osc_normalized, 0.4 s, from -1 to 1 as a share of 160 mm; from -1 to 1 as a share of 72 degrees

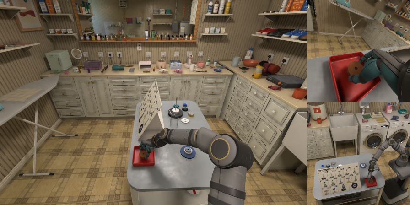R 545 82 891, -15 31 -94, 90 43 0, 27, tips 13 12 105, 13 66 105, 5 37 55. Base. Camera 28 139 1537, 84 -19 -51, -22 -98 0

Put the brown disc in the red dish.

[0.000, 0.002, -0.046, 0.000, 0.000, 0.000, 0.70, -0.001, -0.018, -0.001, -0.003, 0.017, 0.000, 0.000, 0.000, 0.000, 0.000, 0.000, 0.000]
